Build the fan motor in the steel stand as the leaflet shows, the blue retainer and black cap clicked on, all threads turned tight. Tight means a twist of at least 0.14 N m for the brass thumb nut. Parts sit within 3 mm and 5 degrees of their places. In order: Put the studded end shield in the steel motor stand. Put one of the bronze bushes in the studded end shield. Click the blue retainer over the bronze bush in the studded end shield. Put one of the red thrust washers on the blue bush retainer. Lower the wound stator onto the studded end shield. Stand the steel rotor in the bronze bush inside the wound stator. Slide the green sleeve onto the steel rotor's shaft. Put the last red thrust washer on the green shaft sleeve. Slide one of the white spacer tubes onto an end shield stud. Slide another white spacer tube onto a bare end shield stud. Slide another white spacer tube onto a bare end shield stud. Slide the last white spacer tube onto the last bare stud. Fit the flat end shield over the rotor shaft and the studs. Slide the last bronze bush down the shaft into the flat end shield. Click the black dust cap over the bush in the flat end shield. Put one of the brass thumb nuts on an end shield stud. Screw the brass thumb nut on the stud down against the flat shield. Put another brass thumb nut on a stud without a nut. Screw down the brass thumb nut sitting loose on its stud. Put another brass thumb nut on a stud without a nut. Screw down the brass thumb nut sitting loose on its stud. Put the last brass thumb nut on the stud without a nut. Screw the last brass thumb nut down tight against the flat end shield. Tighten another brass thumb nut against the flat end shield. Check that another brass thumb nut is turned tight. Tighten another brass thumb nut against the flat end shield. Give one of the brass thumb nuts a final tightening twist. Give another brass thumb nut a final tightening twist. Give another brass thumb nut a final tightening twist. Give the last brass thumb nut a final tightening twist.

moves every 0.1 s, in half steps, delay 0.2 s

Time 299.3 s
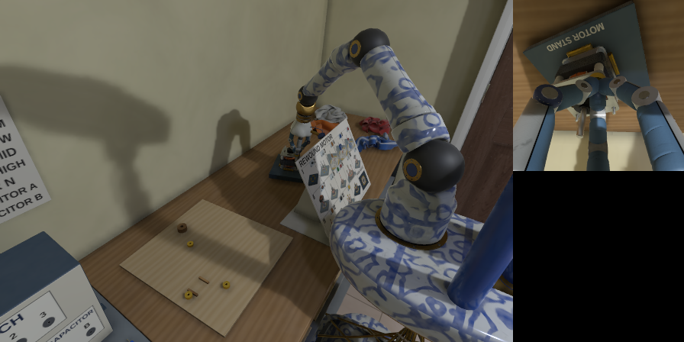C532 R543640515493599512403496474000t500493646i505504646m493503647e573530447

R500514498492616515500t500506498i492494496
R500514498490616514500t500505498
R500514498490614514500
R500514498492614515500
R500514498492616515500
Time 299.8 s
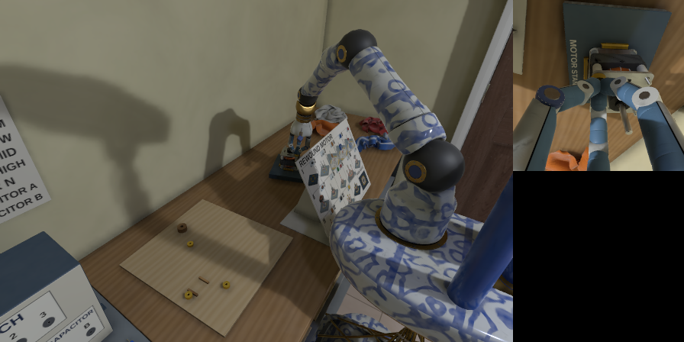C532 R544640515493599512433487573000t500495646i505506647m493505647e564530444

R500514498492618515500t500505498i491492495m509494496
R500514498490618514500
R500514498490614514500m508494496
R499514498492614515500
R499514498493614513500
